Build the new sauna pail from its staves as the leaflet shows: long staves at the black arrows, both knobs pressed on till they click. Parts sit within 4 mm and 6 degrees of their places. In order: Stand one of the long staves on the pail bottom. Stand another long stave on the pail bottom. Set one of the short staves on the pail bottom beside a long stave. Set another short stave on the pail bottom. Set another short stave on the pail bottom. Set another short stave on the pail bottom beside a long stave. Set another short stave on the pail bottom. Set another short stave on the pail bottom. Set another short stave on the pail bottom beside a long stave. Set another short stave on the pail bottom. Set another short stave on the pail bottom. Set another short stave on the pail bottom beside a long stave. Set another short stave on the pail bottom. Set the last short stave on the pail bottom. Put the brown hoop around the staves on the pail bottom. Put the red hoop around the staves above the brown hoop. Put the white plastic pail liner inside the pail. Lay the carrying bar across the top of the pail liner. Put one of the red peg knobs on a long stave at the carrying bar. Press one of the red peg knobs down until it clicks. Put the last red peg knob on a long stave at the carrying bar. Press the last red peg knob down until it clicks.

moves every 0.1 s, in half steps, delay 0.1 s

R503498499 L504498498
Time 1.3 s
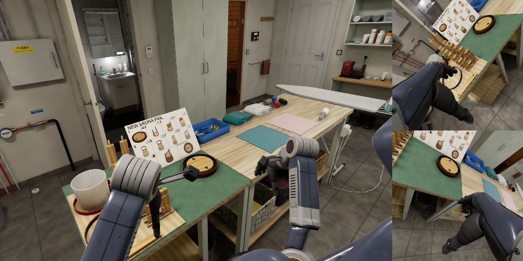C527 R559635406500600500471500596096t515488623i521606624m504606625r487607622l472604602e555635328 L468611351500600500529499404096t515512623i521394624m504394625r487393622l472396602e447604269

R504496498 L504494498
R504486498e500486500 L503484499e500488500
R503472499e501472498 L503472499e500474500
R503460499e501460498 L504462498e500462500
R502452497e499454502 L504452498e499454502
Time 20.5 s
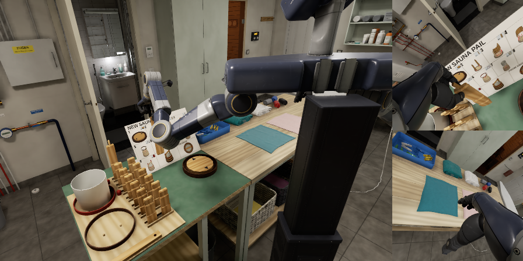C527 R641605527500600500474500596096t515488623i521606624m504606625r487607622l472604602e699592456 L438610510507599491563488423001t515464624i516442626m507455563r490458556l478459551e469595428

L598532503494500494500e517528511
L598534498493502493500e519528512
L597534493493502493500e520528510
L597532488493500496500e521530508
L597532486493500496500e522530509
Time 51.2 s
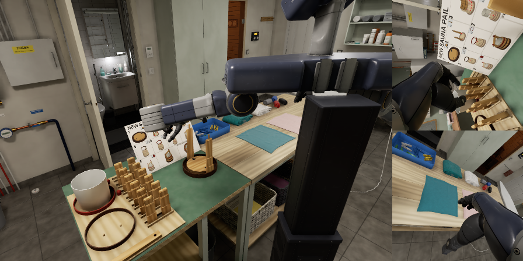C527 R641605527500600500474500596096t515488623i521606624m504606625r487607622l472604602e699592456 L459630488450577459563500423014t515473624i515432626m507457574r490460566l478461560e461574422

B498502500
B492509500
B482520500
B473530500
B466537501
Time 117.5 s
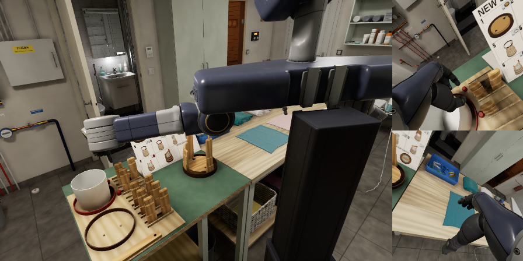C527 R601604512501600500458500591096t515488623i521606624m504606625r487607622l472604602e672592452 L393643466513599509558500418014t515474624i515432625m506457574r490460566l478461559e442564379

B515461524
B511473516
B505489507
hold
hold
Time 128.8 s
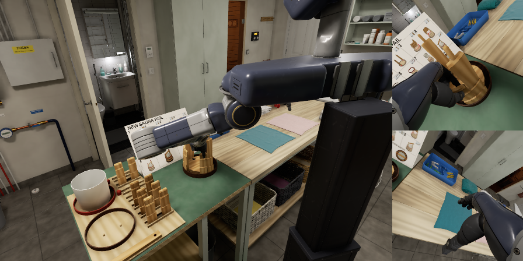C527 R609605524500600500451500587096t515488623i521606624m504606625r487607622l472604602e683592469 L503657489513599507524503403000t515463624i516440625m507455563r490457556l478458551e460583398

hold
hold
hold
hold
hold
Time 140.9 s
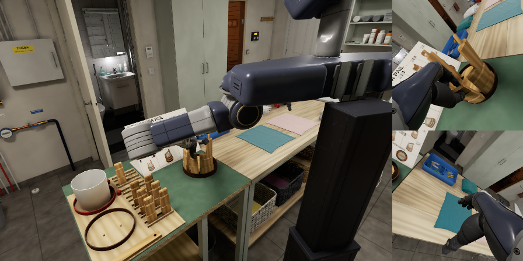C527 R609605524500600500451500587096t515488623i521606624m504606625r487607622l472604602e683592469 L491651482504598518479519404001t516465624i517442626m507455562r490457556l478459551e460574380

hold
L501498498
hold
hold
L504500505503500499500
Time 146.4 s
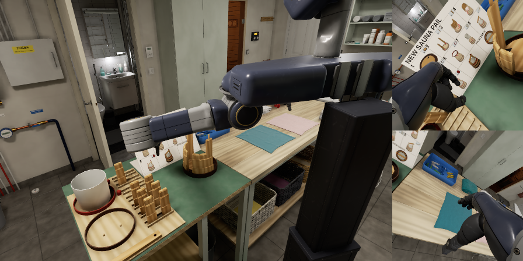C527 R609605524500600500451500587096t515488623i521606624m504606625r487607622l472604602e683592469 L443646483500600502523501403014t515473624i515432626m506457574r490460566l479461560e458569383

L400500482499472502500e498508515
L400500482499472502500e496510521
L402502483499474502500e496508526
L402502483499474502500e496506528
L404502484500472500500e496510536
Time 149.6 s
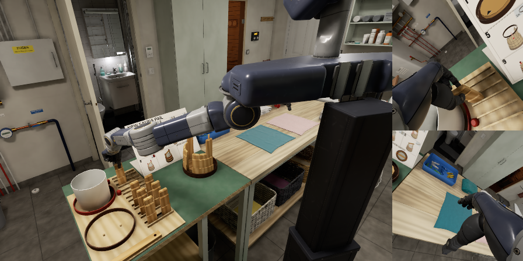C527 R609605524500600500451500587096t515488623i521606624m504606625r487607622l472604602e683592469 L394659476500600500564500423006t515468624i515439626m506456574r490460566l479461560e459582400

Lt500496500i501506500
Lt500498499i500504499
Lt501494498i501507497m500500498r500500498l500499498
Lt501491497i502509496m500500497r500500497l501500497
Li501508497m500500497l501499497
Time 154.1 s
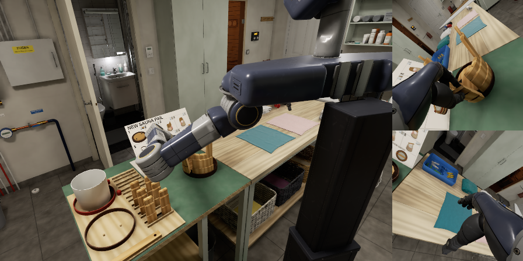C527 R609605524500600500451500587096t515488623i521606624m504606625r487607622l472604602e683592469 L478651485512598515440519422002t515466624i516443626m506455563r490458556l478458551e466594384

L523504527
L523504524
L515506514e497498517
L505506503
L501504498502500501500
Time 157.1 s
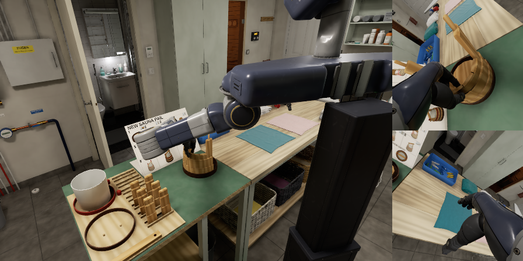C527 R609605524500600500451500587096t515488623i521606624m504606625r487607622l472604602e683592469 L486659495497600500438498421003t515467624i516442626m506455563r490457556l478458551e461587402

L501498498t500504500i499496500
Lt500508500i499491499m500502503r500502504l500502504
Lt500505500m500501503r500501504l500501503
Lm500501507r500502507l501502506
Li500499500m500500504l501500503
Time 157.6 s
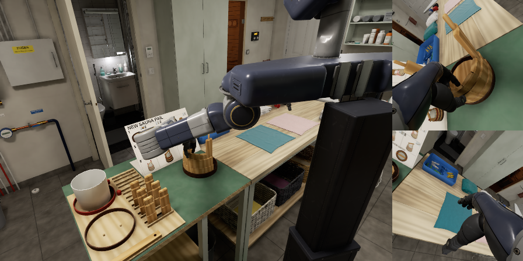C527 R609605524500600500451500587096t515488623i521606624m504606625r487607622l472604602e683592469 L486659495497600500438498422013t515473624i515434625m506456565r490459559l478460553e461587402

Lr500500503l500500503
Lm500501504r500500502l500500502
Lr500500502
hold
Lm500500502r500500502l500500501
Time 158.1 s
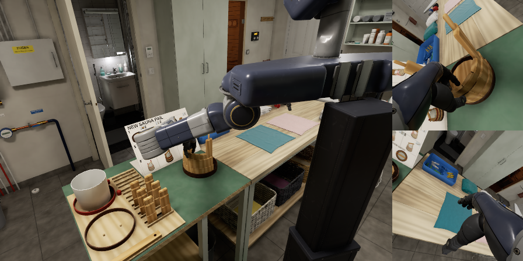C527 R609605524500600500451500587096t515488623i521606624m504606625r487607622l472604602e683592469 L486659495497600500438498422014t515474624i515433625m507458572r490459565l478460558e461587402

L501496498m500499502
L501480498l501500501
L502460497500498500500
L500444493502490501500
L497438486502482501500e488458478
L496454481502474501500e488454474
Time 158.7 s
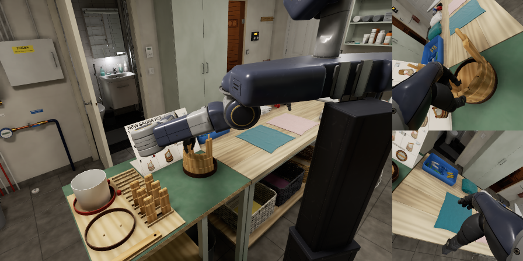C527 R609605524500600500451500587096t515488623i521606624m504606625r487607622l472604602e683592469 L485649494497600501442499418014t515474624i515433625m507457574r490459566l479460559e459583400

L495478478501466503500e493464474
L495494478502462504500e497476475
L494498480502462504500e499484476
L492500479501464503500e501494479
L493500477501464503500e504504479
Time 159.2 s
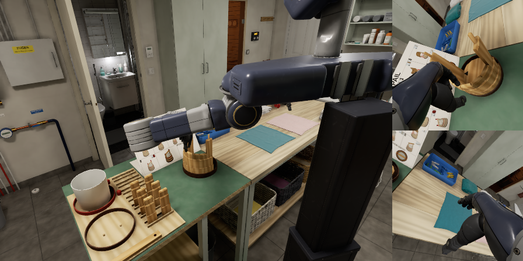C527 R609605524500600500451500587096t515488623i521606624m504606625r487607622l472604602e683592469 L483645489494600500472499404014t515474624i515433625m507457574r490459566l479460559e458574392

L495500478501462503500
L495500478501462503500
L492498479501462503500
L492498479500462504500
L492500479500462504500
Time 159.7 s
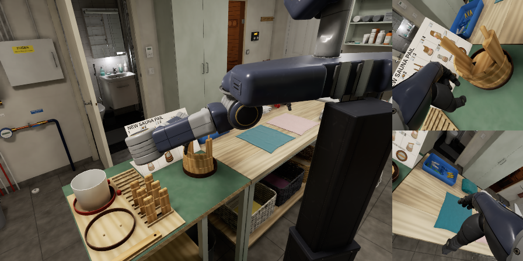C527 R609605524500600500451500587096t515488623i521606624m504606625r487607622l472604602e683592469 L481645483491600498508499400014t515474624i515433625m507457574r490459566l479460559e460580385

L492500479500462504500
L492500479500462504500
L495500478498464503500e510528506
L495500478498464503500e507522511
L494500480498464503500
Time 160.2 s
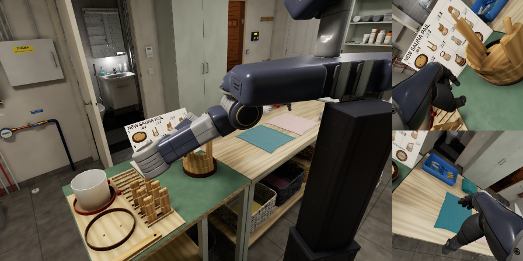C527 R609605524500600500451500587096t515488623i521606624m504606625r487607622l472604602e683592469 L479645477489599494543499410014t515474624i515433625m507457574r490459566l479460559e465590382

L492500479498462503500
L492500479498462503500
L492500479496464502500
L493500477496464502500
L492500479496464502500
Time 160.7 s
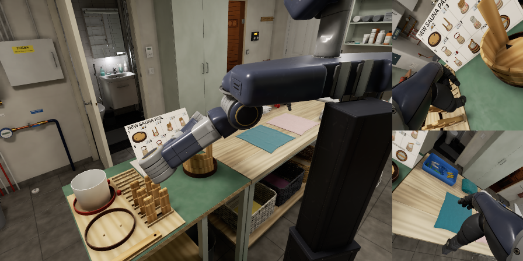C527 R609605524500600500451500587096t515488623i521606624m504606625r487607622l472604602e683592469 L476646471490599488572499431014t515474624i515433625m507457574r490459566l479460559e468597386

L492500479496464502500e506516528
L492500479496462502500e506514528
L492500479496462502500e509518527
L492502479496464502500e510518525
L492502479496464502500
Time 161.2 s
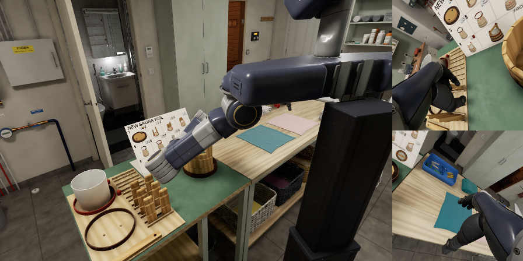C527 R609605524500600500451500587096t515488623i521606624m504606625r487607622l472604602e683592469 L474646465494598482592499461014t515474624i515433625m507457574r490459566l479460559e470603392

L491500477496462502500
L491500477496462502500
L492500479496464500500e489490524
L492500479496464500500e455440530
L490498479496464500500e445416534
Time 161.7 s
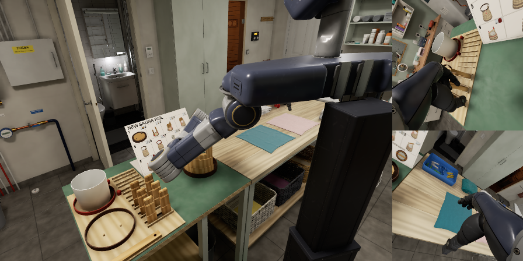C527 R609605524500600500451500587096t515488623i521606624m504606625r487607622l472604602e683592469 L472646460500597478600499496014t515474624i515433625m507457574r490459566l479460559e471606397

L491498477496462500500e457424530
L491500477496462500500e471440527
L491500477496464500500e480454520
L491498477498464499500e486462515
L491498477497462498500e489470510
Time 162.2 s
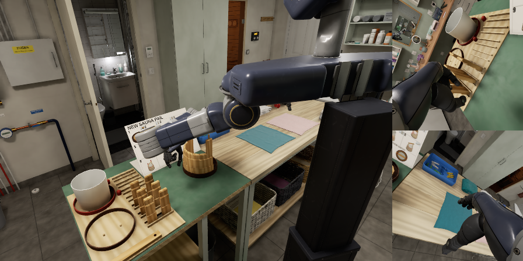C527 R609605524500600500451500587096t515488623i521606624m504606625r487607622l472604602e683592469 L469646454508597475595500531014t515474624i515433625m507457574r490459566l479460559e461587404

L491500477497462498500e492474509
L491500477497464498500e494478506
L491500477497464498500e494482501
L492500476497462498500e495484497
L492500476497462498500e493476496
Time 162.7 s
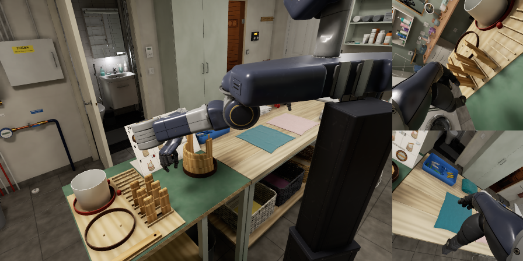C527 R609605524500600500451500587096t515488623i521606624m504606625r487607622l472604602e683592469 L466647448519596477577500563014t515474624i515433625m507457574r490459566l479460559e459580405

L492500476498464496500e492468497
L492498476498464496500e492464497
L492498476498464496500e493466496
L491500477499464497500e494462498
L491500477499462497500e495462497
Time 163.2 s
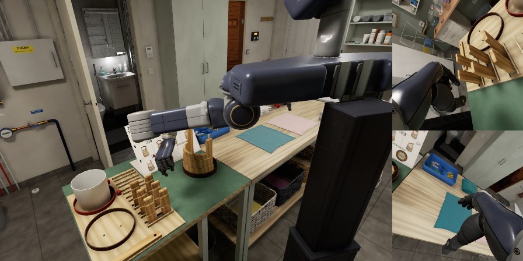C527 R609605524500600500451500587096t515488623i521606624m504606625r487607622l472604602e683592469 L464647442529594484550500586014t515474624i515433625m507457574r490459566l479460559e457572403

L492498476498462496500e496462495
L493500474498464496500e497464493
L490500475499464497500e498466492
L490498475499462497500e500478486
L493498474500462496500e499494478
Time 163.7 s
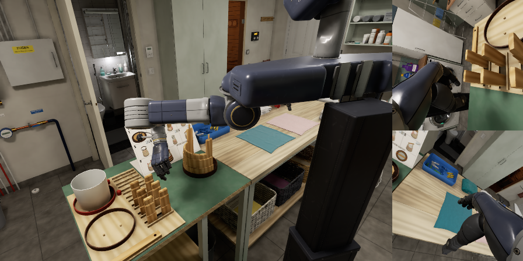C527 R609605524500600500451500587096t515488623i521606624m504606625r487607622l472604602e683592469 L461647436535593494516500599014t515474624i515433625m507457574r490459566l479460559e456561401

L493500474500464496500e501508472
L493500474499464497500
L494500475500464496500
L494500475500464496500
L493498477499466497500e503498476
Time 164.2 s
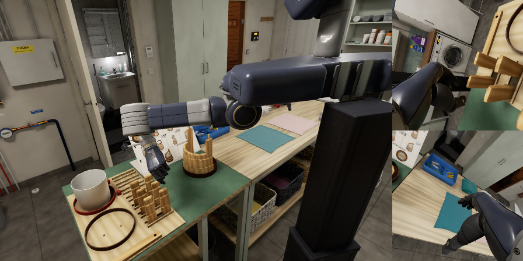C527 R609605524500600500451500587096t515488623i521606624m504606625r487607622l472604602e683592469 L459647430538592508480500598014t515474624i515433625m507457574r490459566l479460559e456562392

L497498486501478498500e501488491
L500500496e500498496
Le500502500
hold
L500498496500498500500
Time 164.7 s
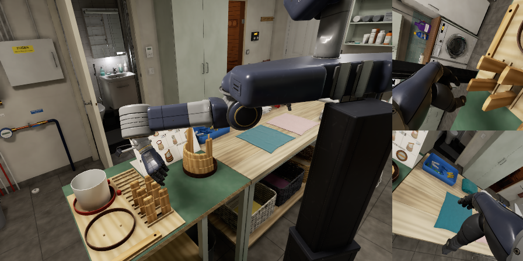C527 R609605524500600500451500587096t515488623i521606624m504606625r487607622l472604602e683592469 L458647429538592513467500595014t515474624i515433625m507457574r490459566l479460559e457562388

L499500487501484498500
L495500478501470498500
L495502473502464497500e505496473
L496504476502466497500e506488475
L495514482501472498500e506504480
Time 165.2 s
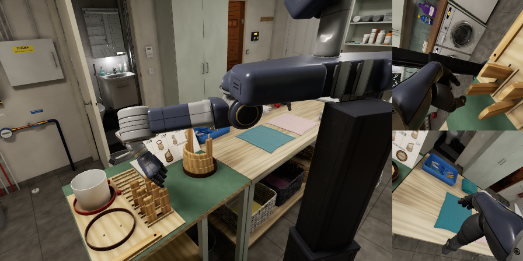C527 R609605524500600500451500587096t515488623i521606624m504606625r487607622l472604602e683592469 L457648425536591521450500587014t515474624i515433625m507457574r490459566l479460559e458562382

L499522487501480498500e504518486
L500514493e503510495
L502504497500498500500
hold
hold
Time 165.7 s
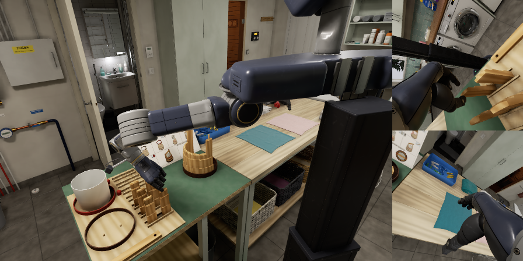C527 R609605524500600500451500587096t515488623i521606624m504606625r487607622l472604602e682591468 L456651423534590527437500578014t515474624i515433625m507457574r490459566l479460559e459563379

L501496498
hold
hold
L503496499
hold
hold
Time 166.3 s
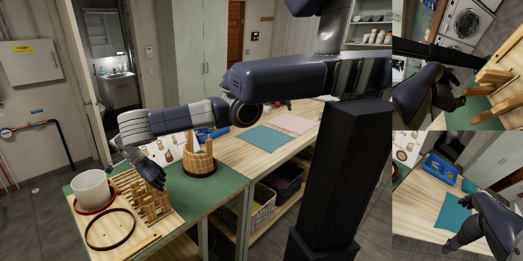C527 R609605524500600500451500587096t515488623i521606624m504606625r487607622l472604602e683591468 L456651423534590527437500578014t515474624i515433625m507457574r490459566l479460559e459563379

hold
Re499506509 L504516498
L504532498
L503534499
L501528498
L504518498
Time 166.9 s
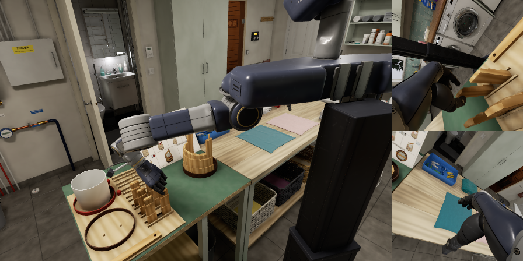C527 R609605524500600500451500587096t515488623i521606624m504606625r487607622l472604602e683592469 L456656423534590527437500578014t515474624i515433625m507457574r490459566l479460559e459567380

hold
L504500498
Lt500496500i500504500
Lt500495500i500505500
L501498498i500505500
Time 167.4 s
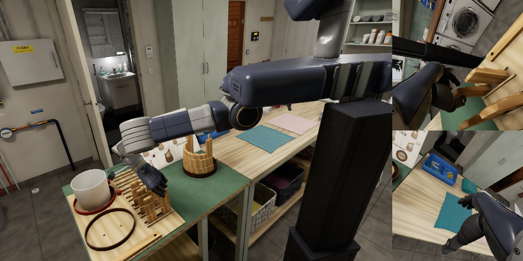C527 R609605524500600500451500587096t515488623i521606624m504606625r487607622l472604602e683592469 L456659423534590527437500578013t515473624i515433625m507457574r490459566l479460559e459569380

Lt500496500i501505500
Lt500496500i501505500
Lt500496500i501505500
Lt499496500i500505500
Lt499496500i500505500
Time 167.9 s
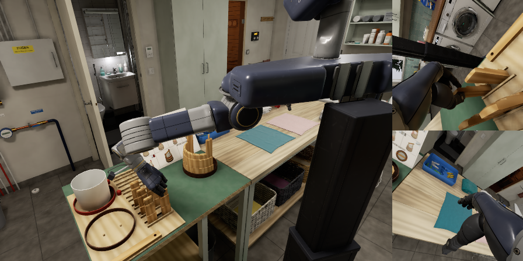C527 R609605524500600500451500587096t515488623i521606624m504606625r487607622l472604602e683592469 L456659423534590527437500578003t515467624i516441626m507457574r490459566l479460559e459569380

Lt500498499i500503499
Lt501493497i501507497m500500498r500500497l500500498
Lt502491497i502508497m500500497
Lt501490497i501508497m500500497r500500497l500500497
Lt501491498m500500497r500500497
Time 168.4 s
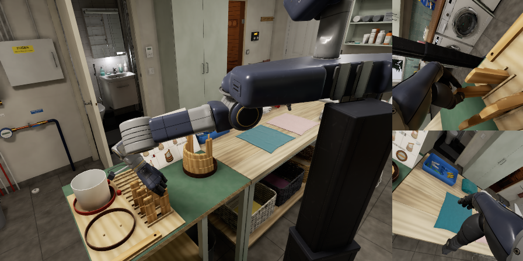C527 R609605524500600500451500587096t515488623i521606624m504606625r487607622l472604602e683592469 L456659423534590527437500578000t515465624i516443625m507457573r490459564l479460558e459569380

Lm500500497r500500497l501499498
Lm500500497r500500497l501499498
hold
Lm500500497r500500497l500500498
L503500499
Lm500500497r500499497l500500498
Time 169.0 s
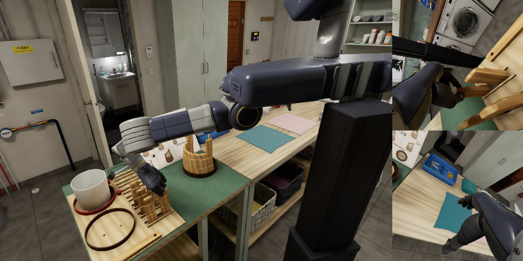C527 R609605524500600500451500587096t515488623i521606624m504606625r487607622l472604602e683592469 L456659423534590527437500578000t515465624i516443625m507456567r490460559l479459554e459569380

hold
Li501509497m500500497r500499498l500499498
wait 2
L504476500m500499499r499499499
L506452506502504501500
L512448519502518501500
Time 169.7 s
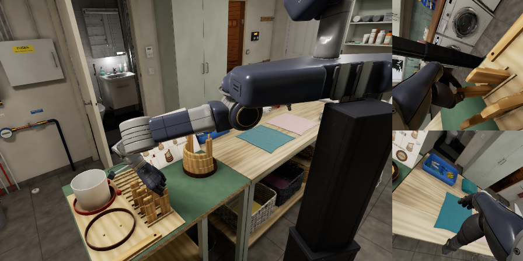C527 R609605524500600500451500587096t515488623i521606624m504606625r487607622l472604602e683592469 L457657423534590527437500578000t515465624i516443625m507456563r490458556l478459551e459568380

L519458533502530501500e488470537
L521466542502534501500e488476545
L523472543502536501500e488480549
L523474543503536499500
L521472542503536499500
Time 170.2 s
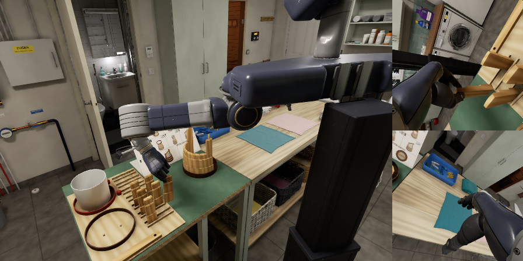C527 R609605524500600500451500587096t515488623i521606624m504606625r487607622l472604602e683592469 L461646432539590519460498592001t515465624i516443625m507455563r490458556l478458551e457560388

L524474541502536501500
L524474541502536501500e499470558
L524474541503536499500e502462565
L523474543503536499500e504472564
L523476543502536501500
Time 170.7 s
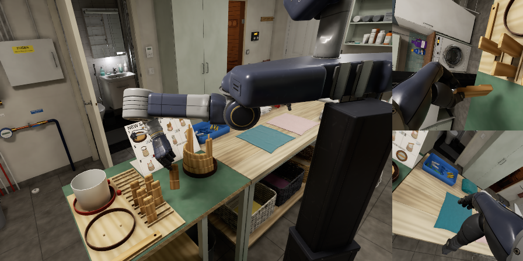C527 R609605524500600500451500587096t515488623i521606624m504606625r487607622l472604602e683592469 L467639443543590506494496600001t515465624i516443625m507455563r490458556l478458551e456554403

L524474541502536501500
L524474541503536499500
L524474541503536499500e516474557
L524474541503536499500e521464563
L523474543503536499500e522474559
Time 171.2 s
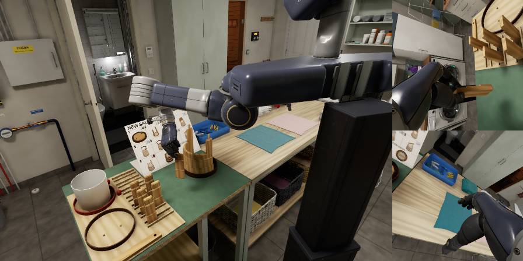C527 R609605524500600500451500587096t515488623i521606624m504606625r487607622l472604602e683592469 L473633454543590493525495597001t515465624i516443625m507455563r490458556l478458551e459548418

L523474543503536499500e518492550
L524474541503536499500e515502543
L524474541503536499500
L524476541501536498500
L524476541501536498500
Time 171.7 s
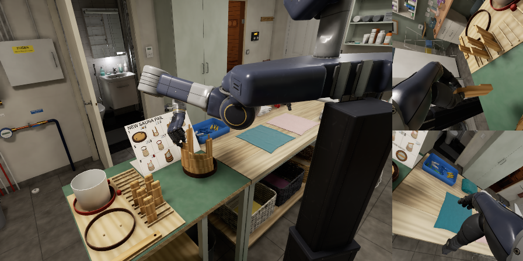C527 R609605524500600500451500587096t515488623i521606624m504606625r487607622l472604602e683592469 L479625467539590479560492579001t515465624i516443625m507455563r490458556l478458551e464544430

L524474541503536499500
L521474542503536499500
L518474542501536498500e534476540
L518476542501536498500e536474540
L518476542501536498500
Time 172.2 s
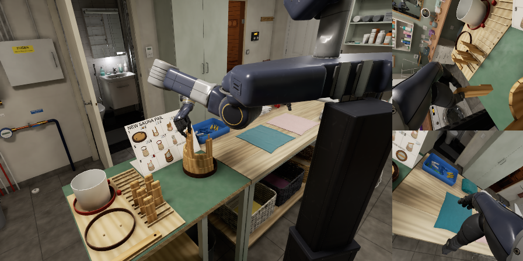C527 R609605524500600500451500587096t515488623i521606624m504606625r487607622l472604602e683592469 L485619479531590468584491554001t515465624i516443625m507455563r490458556l478458551e471540441

L515474543501536498500
L513474544501536498500
L510474544501536498500
L508474543501536498500
L508476543501536498500e527488522
